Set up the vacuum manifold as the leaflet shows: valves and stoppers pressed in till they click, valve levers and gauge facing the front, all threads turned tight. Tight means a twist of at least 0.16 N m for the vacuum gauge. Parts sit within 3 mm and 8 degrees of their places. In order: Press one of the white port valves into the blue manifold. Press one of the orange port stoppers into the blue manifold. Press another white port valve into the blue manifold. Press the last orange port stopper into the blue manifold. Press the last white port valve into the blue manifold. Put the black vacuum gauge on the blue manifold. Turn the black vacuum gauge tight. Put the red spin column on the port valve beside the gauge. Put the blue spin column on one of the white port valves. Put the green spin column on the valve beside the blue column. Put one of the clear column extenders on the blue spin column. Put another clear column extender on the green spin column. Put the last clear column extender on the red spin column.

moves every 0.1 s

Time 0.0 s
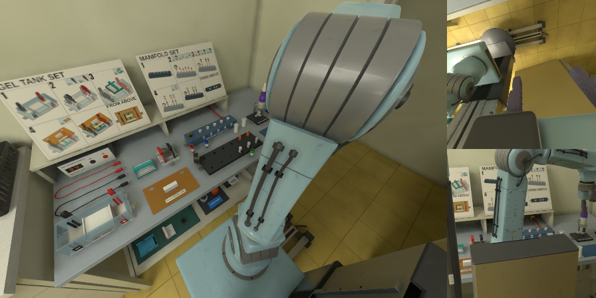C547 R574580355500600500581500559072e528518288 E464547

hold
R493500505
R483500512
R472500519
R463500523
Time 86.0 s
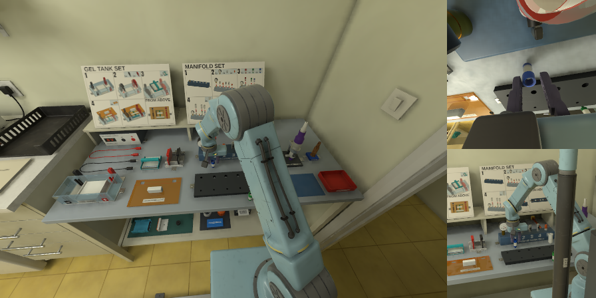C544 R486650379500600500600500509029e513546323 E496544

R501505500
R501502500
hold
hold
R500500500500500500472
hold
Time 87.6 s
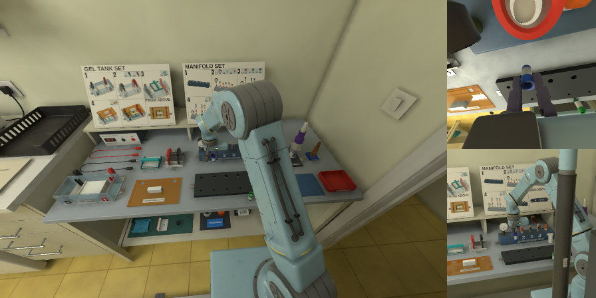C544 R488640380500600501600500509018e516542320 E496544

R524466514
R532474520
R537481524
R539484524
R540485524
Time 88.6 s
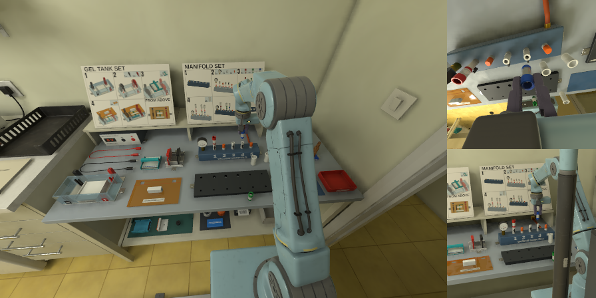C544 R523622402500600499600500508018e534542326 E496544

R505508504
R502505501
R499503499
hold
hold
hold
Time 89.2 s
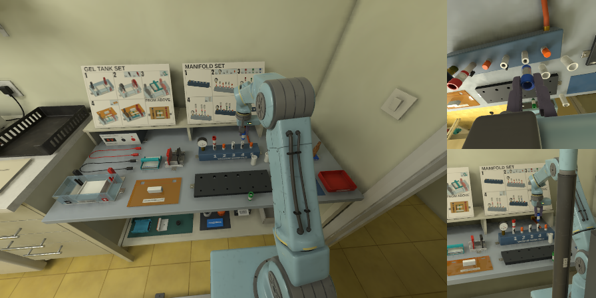C544 R523624402500600500600500508018e534543327 E496544

R499506500501500501500
R499512500501500502500
R500513500
R500510500
R499509500
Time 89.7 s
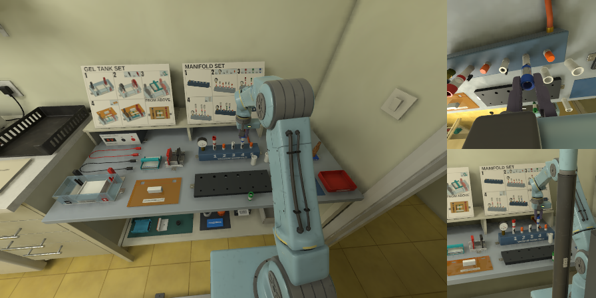C544 R523629402499600500600501508018e534544328 E496544

R499508500
hold
R500500499
hold
hold
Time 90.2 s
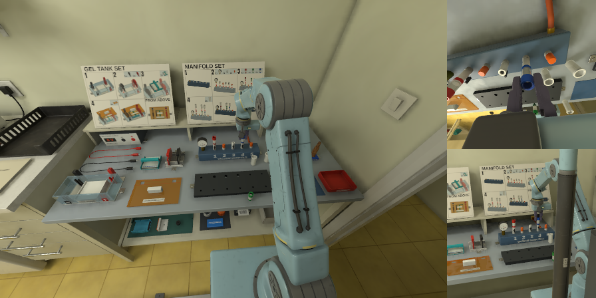C544 R523631402499600501600501508018e534544329 E496544

hold
R499500500500500500510
R498500500
hold
R500498500
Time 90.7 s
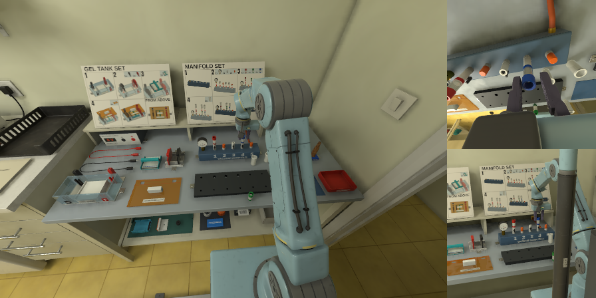C544 R523631402499600501600501508029e534544329 E496544

R499488499
R498478496500500500506
R499484479
R501497461
R502506451
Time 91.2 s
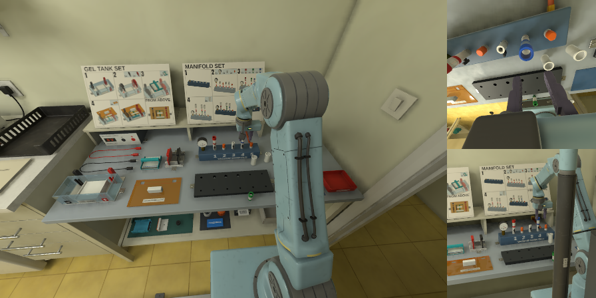C544 R523625391499600501600501508035e535538320 E496544

R502510450
R502512449
R502512449
R502513449
R502512450
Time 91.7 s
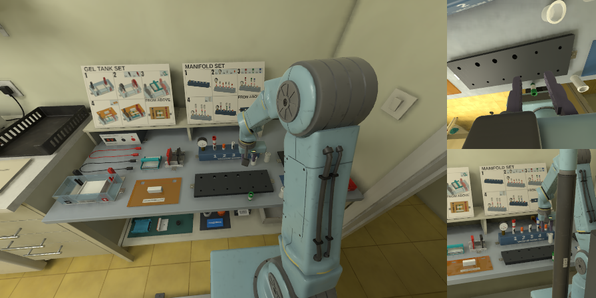C544 R524632363499600501600501508035e537528303 E496544

R502512449
R502512449499499499500
R502512452
R502511456
R501512469
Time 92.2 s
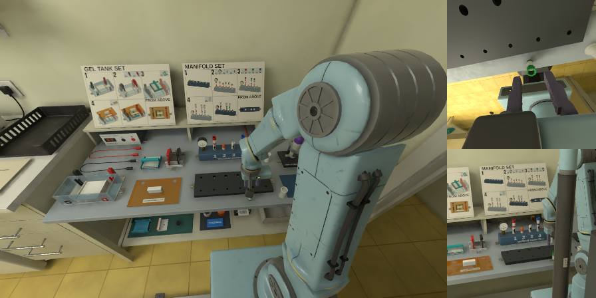C544 R525638339500600501600500509035e538523290 E496544

R501513484
R500511494
R500507498
hold
hold
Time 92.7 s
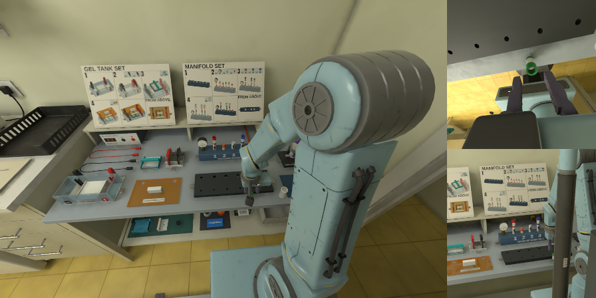C544 R525643335500600500600500509035e538523291 E496544

R500500500
hold
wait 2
R503509500500500500494
R505518500
R505519500
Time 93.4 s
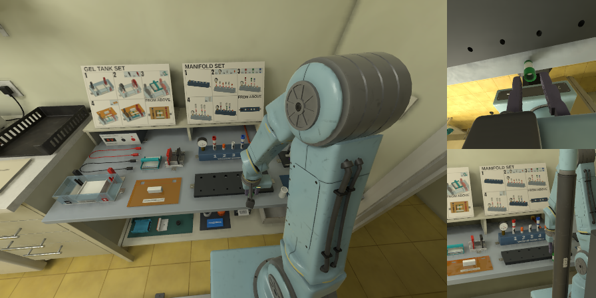C544 R527648335500600500600500509029e537525295 E496544

R503514499
R501508500
R501505500
hold
R501501500
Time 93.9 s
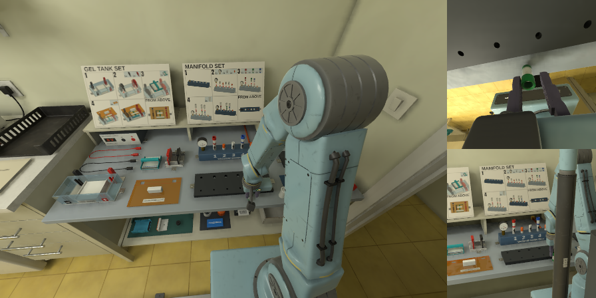C544 R527651335499600500600501509029e536526300 E496544

hold
R500500500500500500472
hold
hold
hold
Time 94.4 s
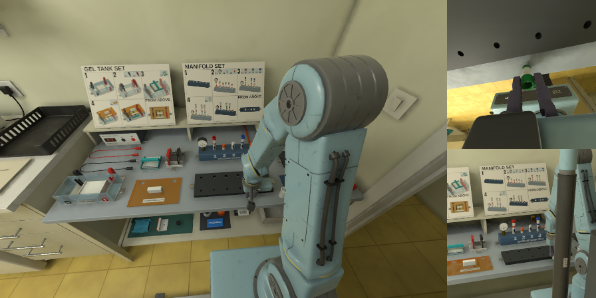C544 R527651335499600500600500509019e536527300 E496544

hold
hold
hold
hold
R499488502
R498476507
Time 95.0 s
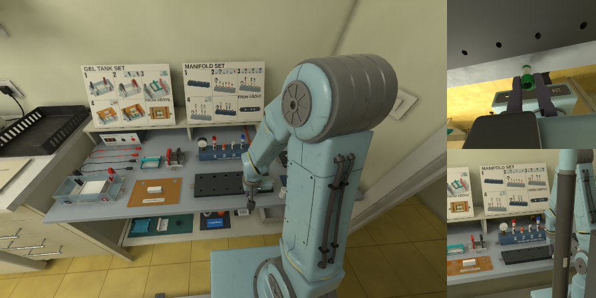C544 R527648335500600500600500509019e537526298 E496544

R495474523
R491479540
R489482548
R489482548
R489482548
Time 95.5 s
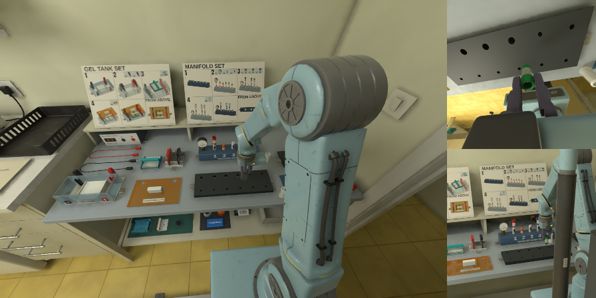C544 R522636357500600500600500509019e536527300 E496544

R488482550
R489483549
R489483548
R488482548
R488483548
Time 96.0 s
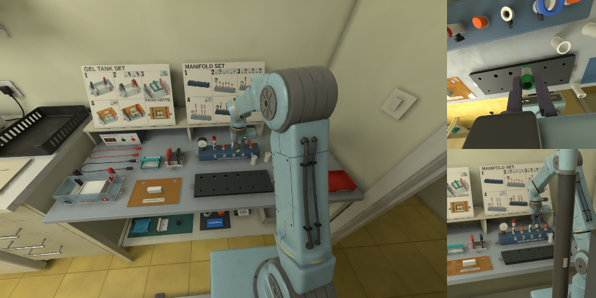C544 R515626384500600500600500509019e533533313 E496544

R489483547
R490486543
R493494531
R496503518500500500500
R499506508
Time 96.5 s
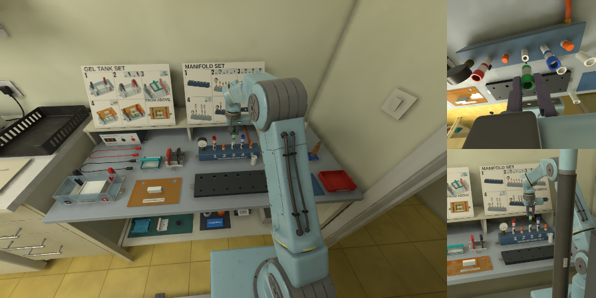C544 R511623401500600500600500509019e530543326 E496544

R499506502
R500504500
hold
hold
hold
R500506500
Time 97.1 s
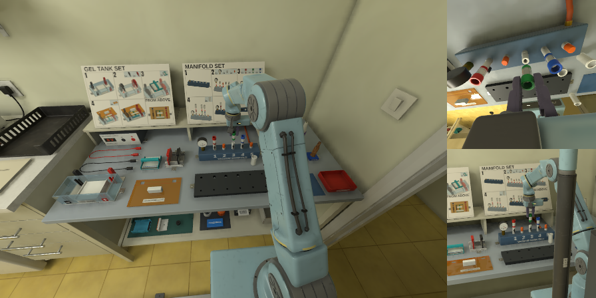C544 R511624401500600500600500509019e530544327 E496544

R499513500
R499514501
R500510500
R500508500
R500508500
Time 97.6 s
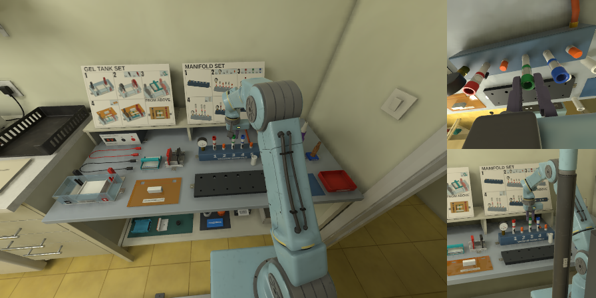C544 R511630401500600500600500509019e529545329 E496544

hold
R500500499
hold
hold
R499500500500500500510
hold
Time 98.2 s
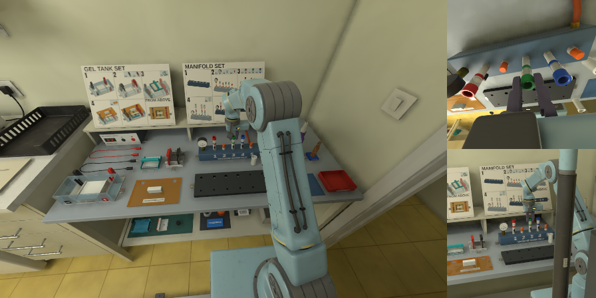C544 R511631401500600500600500509021e529545329 E496544

hold
hold
R500500500
R500498500
R499487499
R501476497500500500512
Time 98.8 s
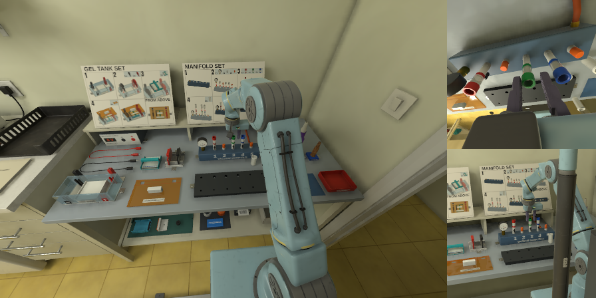C544 R511628401500600500600500509029e529545328 E496544

R514480488
R530492478
R539505471
R540514469500501500500
R535524473
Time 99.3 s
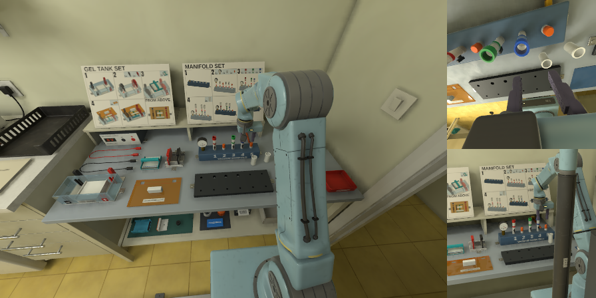C544 R526626389500600500600500508041e537536318 E496544

R528530479
R516530488
R507524495
R501515499
R500508500
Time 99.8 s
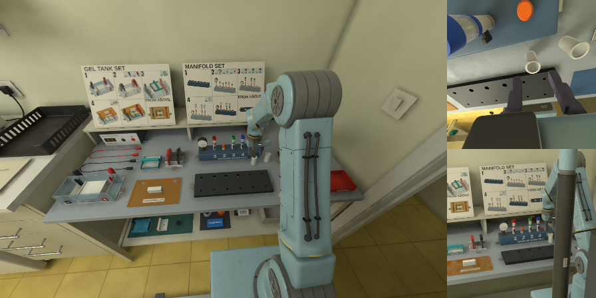C544 R534640383500600500600500508041e540537320 E496544

hold
R500502500
hold
hold
hold
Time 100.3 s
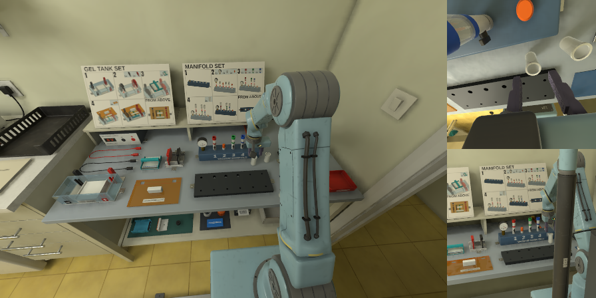C544 R534641383500600500600500508041e540537321 E496544

R502510501500500499494
R504519502
R504521502
R502516500
R501511500
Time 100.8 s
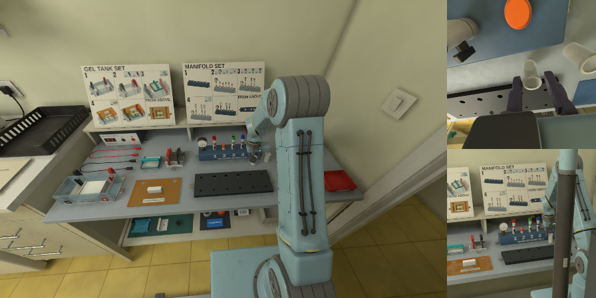C544 R535649384501600500600499508035e539541325 E496544

R502506500
hold
hold
R500500500500500500465
hold
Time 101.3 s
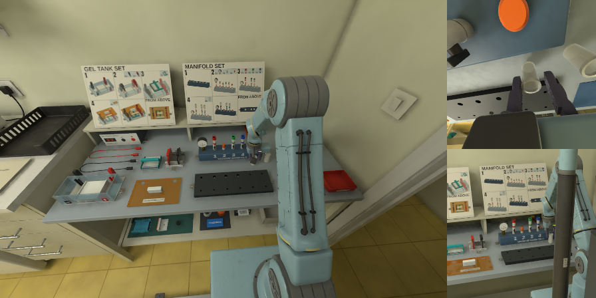C544 R536650384501600500600499508031e540541326 E496544

hold
hold
hold
hold
hold
hold
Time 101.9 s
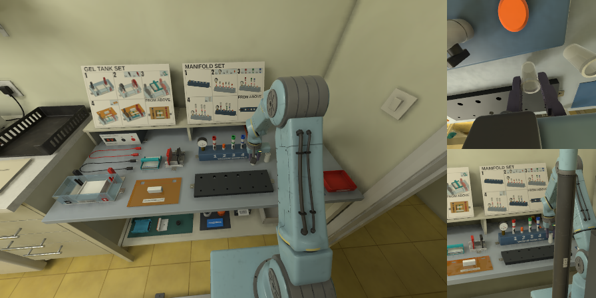C544 R536650384501600500600499508026e540541326 E496544

R500489500
R499476500
R498463503
R495457508
R490456514
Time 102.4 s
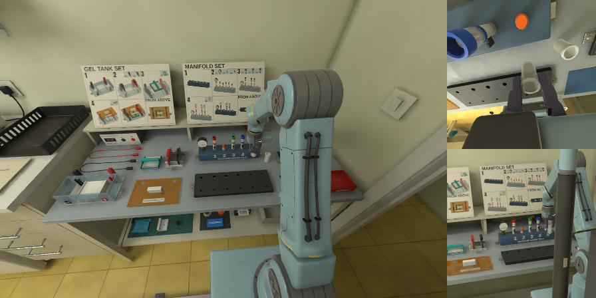C544 R535636386501600500600499508026e540537320 E496544

R485458519
R482461523
R482463525
R482466525499499500500
R483471523
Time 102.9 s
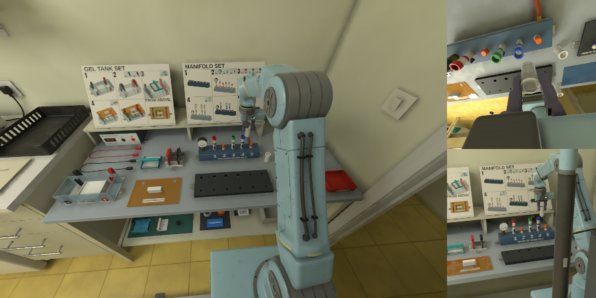C544 R525613399501600500600499509026e537538321 E496544

R487484517
R493497510
R497504504
R499505501
R500504500
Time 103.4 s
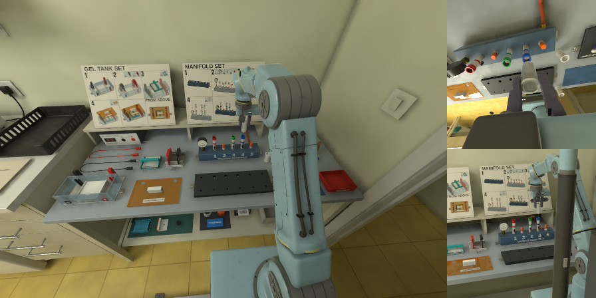C544 R522611402501600499600499509026e535540324 E496544

hold
hold
hold
R500508499501500501500
R500516498
R500516499
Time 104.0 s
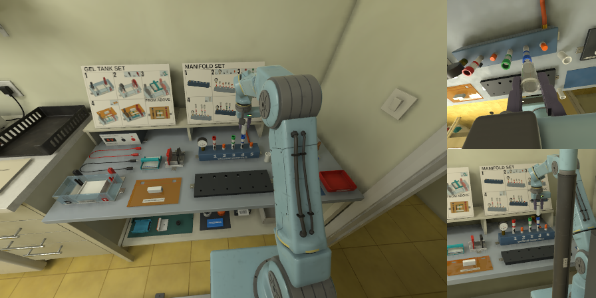C544 R522615402500600500600500509026e535541325 E496544

R500511500
R500510500
R500509500
hold
R500502500
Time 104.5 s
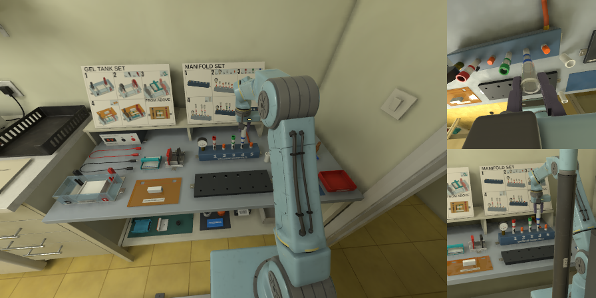C544 R522619402500600501600500509026e535541326 E496544

hold
hold
R499502500500500501510
R498502500
hold
hold
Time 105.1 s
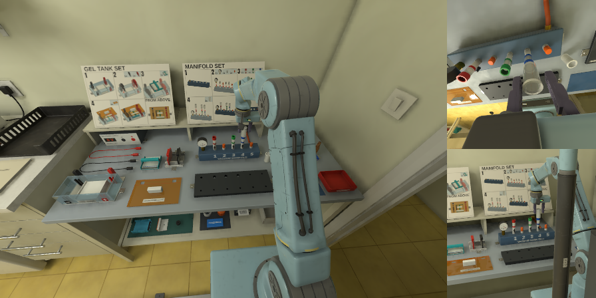C544 R522620402499600500600501509036e535542326 E496544

hold
R500497500
R499488499
R500478498500500500505
R512477494
R527484489
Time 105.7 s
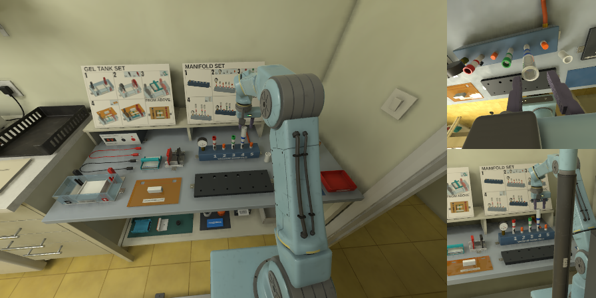C544 R524612401499600501600501509041e536539323 E496544

R539497484
R542508482
R543515481
R542519481
R533528485
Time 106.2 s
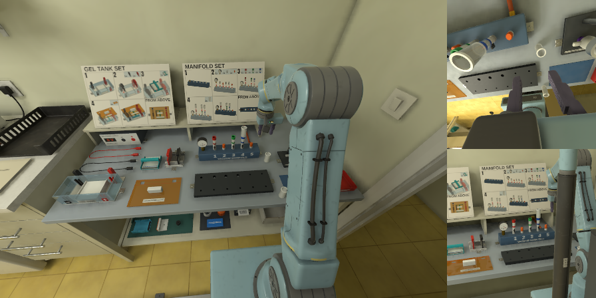C544 R546617391499600501600501509041e545534316 E496544

R523538490
R512543495
R504541498
R500533500500500499500
R500522500
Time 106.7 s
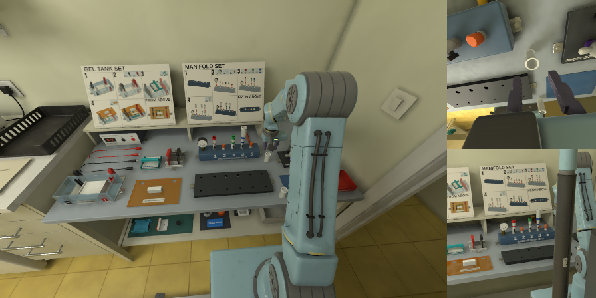C544 R552637389499600500600501509041e548538322 E496544

R500512500
R500507500
hold
R500501500
hold
hold
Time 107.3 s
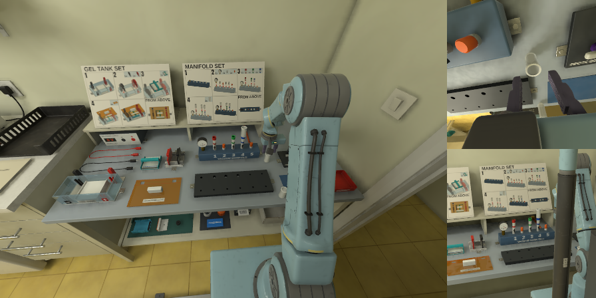C544 R552641389500600500600500509041e548540324 E496544

hold
R502509500500500500494
R504519500
R504521500
R502516500
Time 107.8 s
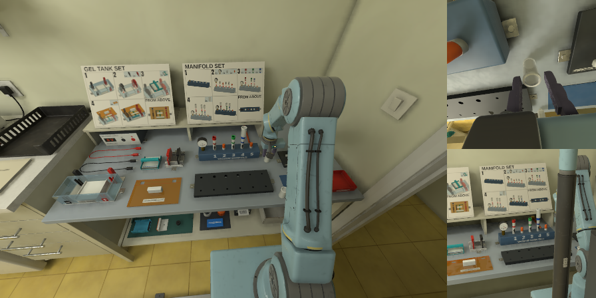C544 R553648389500600500600500509035e549542327 E496544

R501509501
R502505500
R501502500
R500501500
R500500500500500500465
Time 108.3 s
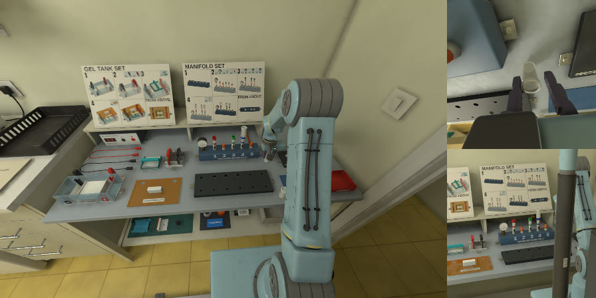C544 R554650389500600500600500509035e549544329 E496544

hold
R500500500
hold
hold
hold
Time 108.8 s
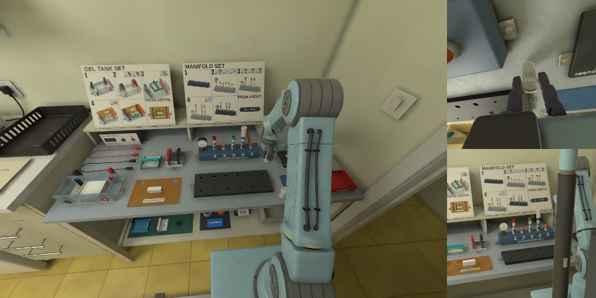C544 R554650389500600501600500509026e549543329 E496544

hold
hold
R500488500
R500473500
R500459500
R500452501
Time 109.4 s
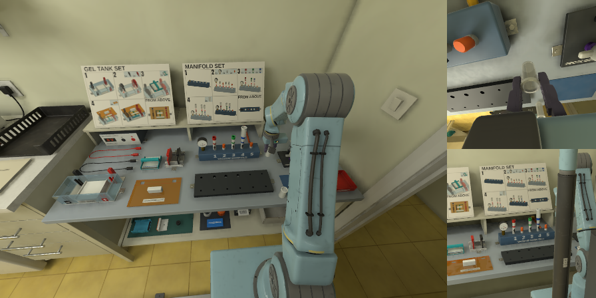C544 R554640389500600501600500509026e549539324 E496544

R499449501
R497449501499499500500
R487453503499495500500
R476457507500490500500
R465466509500486500500
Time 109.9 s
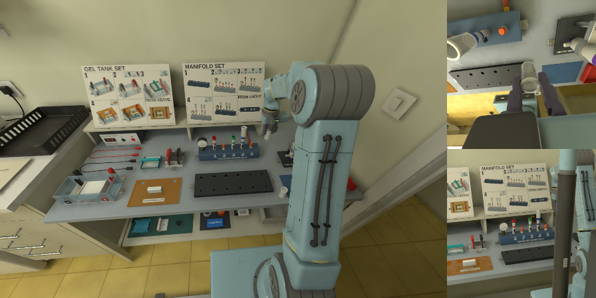C544 R546611391500600500598500519026e547533314 E496544

R458476511500483500500
R454480512499481500500
R453481512499480500500
R452483512500481501500
R453487512500481501500
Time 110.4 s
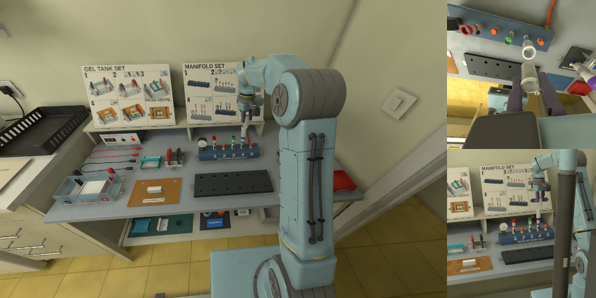C544 R521600397500600500585500552026e539535318 E496544

R462504510500484500500
R472523507500489500500
R486528503500494500500
R495522501
R500513500
